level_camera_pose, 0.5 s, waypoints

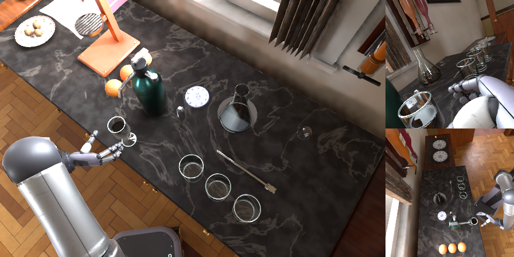R -309 710 274, 44 31 84, 89 0 -46, 81, tips 13 -9 104, 18 87 105, 3 87 105, -10 88 102. Camera 830, -6 92 39, 100 6 0
R423678318544531584589500454081t500500500i500500500m500500500r500500500

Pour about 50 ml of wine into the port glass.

R430681331545531584588500453070t500507501i500494501m500493500r500493500
